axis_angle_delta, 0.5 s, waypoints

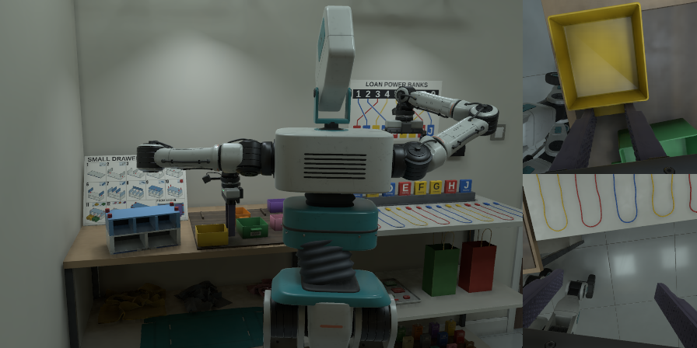R 420 -300 1138, 0 0 -100, 0 -100 0, 128. L 280 329 905, 0 0 -100, 96 28 0, 39. Base. Camera -1283 133 1416, 98 5 -19, 6 -100 1

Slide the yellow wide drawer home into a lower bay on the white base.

right position: 0.0 0.0 0.0
left position: -0.3 0.4 8.2; rotation: 0.16 -0.15 -0.98 1.4; gripper: 2.9
base: 0.0 0.0 0.0
